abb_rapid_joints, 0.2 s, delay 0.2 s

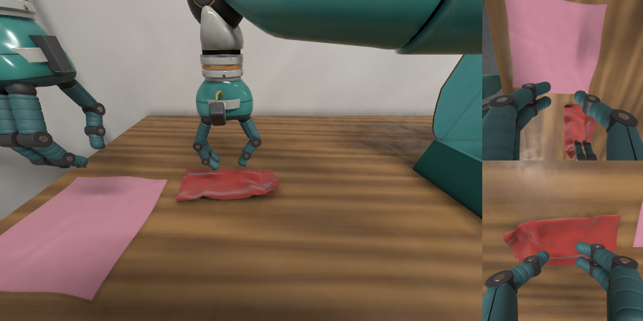R joints 78 20 -62 80 70 -95 -20, 461 25 873, 0 -1 -100, -2 100 -1, 37, tips 0 -28 145, 12 26 146, -12 26 146. L joints 72 70 -61 117 -93 88 62, 402 233 933, 0 0 -100, 100 0 0, 32, tips 0 25 145, 12 -24 146, -12 -24 146. Torso joints 483. Base. Head 0 35. Camera 196 0 1055, 82 0 -57, 0 -100 0
T_ROB_R: MoveAbsJ [77.9,20.1,-62.0,79.6,69.7,-95.4,-20.5], vmax, fine, tool0;
T_ROB_R: g_MoveTo 36.7;
T_ROB_R: Set_thumb [0.0,-27.7,145.4];
T_ROB_R: Set_index [11.5,26.2,146.4];
T_ROB_R: Set_middle [-11.5,25.9,146.2];
T_ROB_L: MoveAbsJ [71.8,69.7,-61.4,116.9,-92.6,88.2,62.2], vmax, fine, tool0;
T_ROB_L: g_MoveTo 32.0;
T_ROB_L: Set_thumb [0.0,25.1,145.3];
T_ROB_L: Set_index [11.5,-24.3,146.3];
T_ROB_L: Set_middle [-11.5,-23.6,146.4];
Set_torso [482.7];
Set_base [0.0,0.0,0.0];
Set_head [-0.1,35.0];

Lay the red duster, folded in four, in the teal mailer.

T_ROB_R: MoveAbsJ [77.7,19.6,-62.1,79.1,68.9,-95.0,-18.5], vmax, fine, tool0;
T_ROB_R: g_MoveTo 36.9;
T_ROB_R: Set_thumb [0.0,-27.8,145.4];
T_ROB_R: Set_index [11.5,26.3,146.3];
T_ROB_R: Set_middle [-11.5,26.0,146.2];
T_ROB_L: MoveAbsJ [71.6,70.1,-61.4,116.7,-92.6,88.1,61.7], vmax, fine, tool0;
T_ROB_L: Set_thumb [0.0,25.5,145.2];
T_ROB_L: Set_index [11.5,-24.4,146.4];
T_ROB_L: Set_middle [-11.5,-24.3,146.7];
Set_base [0.0,-0.2,0.0];
